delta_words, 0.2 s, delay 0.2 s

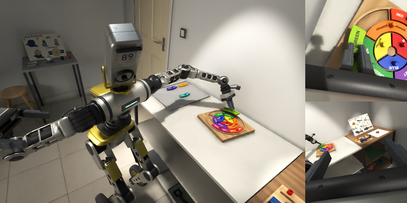R -321 335 356, 100 7 1, 2 -3 -100, 110. L 586 701 991, 38 81 -45, -77 0 -64, 11. Base. Camera 786, 1 55 83, 100 -3 0

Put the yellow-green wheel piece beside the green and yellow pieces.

R right 0 L down 22 tipaway 0 close 11 B500500500
